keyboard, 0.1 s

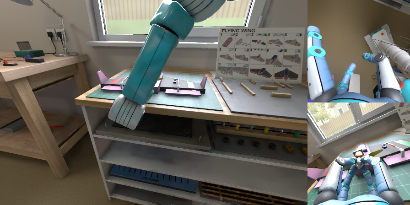R -29 159 478, 16 -3 99, 39 92 -3, 13, tips 0 -13 123, 14 0 123, 0 13 124, -12 0 123. L -392 36 22, 0 100 0, 65 0 76, 26, tips 0 20 123, 96 0 108, 0 -19 123, -93 0 111. Base. Head -36 28. Camera 231, 0 46 89, 100 0 0

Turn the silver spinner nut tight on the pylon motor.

R> i1 j6 x13 thumb 0 -2 1 index 4 -1 2 middle 0 4 2 ring -3 -1 2 L> x1
